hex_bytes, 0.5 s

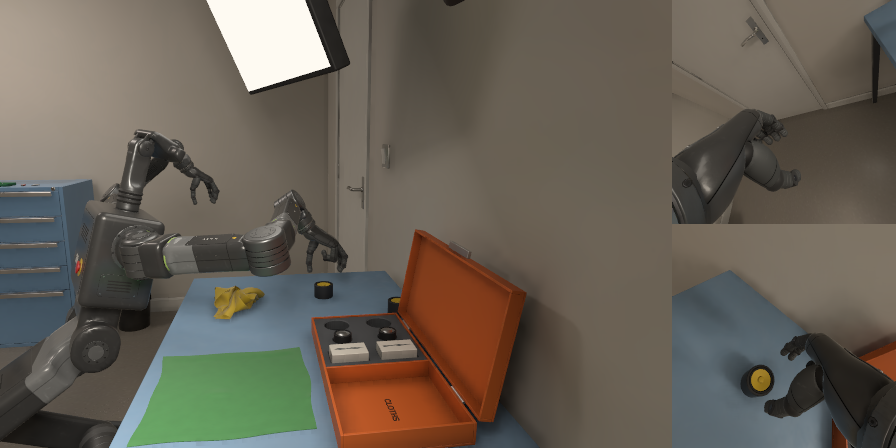R -32 392 1313, 0 100 0, 99 0 15, 75, tips 15 2 124, 24 92 125, 6 92 125, -10 40 66, -21 40 59. L -516 253 1757, 0 100 0, -83 0 -55, 57, tips 15 -11 124, 21 -83 126, 4 -83 125, -12 -84 122, -27 -85 109. Base. Camera 1267, 0 19 98, 100 0 0

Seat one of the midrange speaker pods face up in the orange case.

8458038098057F380D3718008008008008008008008008008008008008008008008018067FD80080080067A800800800800800800800800800800800800800800800800800800
